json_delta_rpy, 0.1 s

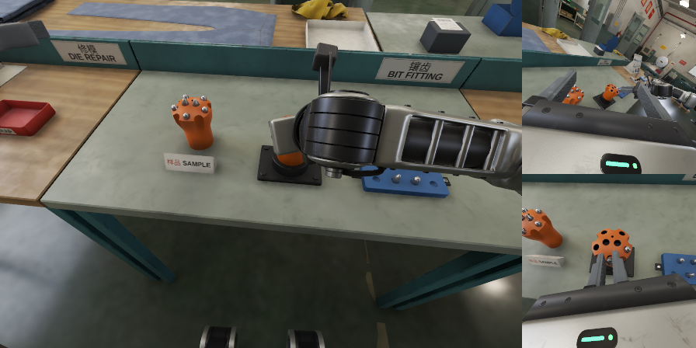R 437 -51 165, 75 7 -66, 19 -97 12, 13. L 411 294 329, 57 -82 -7, -78 -56 27, 110. Base. Camera 115 3 450, 61 2 -79, 4 -100 0

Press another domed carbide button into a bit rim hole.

{"right": {"position": {"x": 0.7, "y": 0.4, "z": -1.3}, "grip": 0.10}}
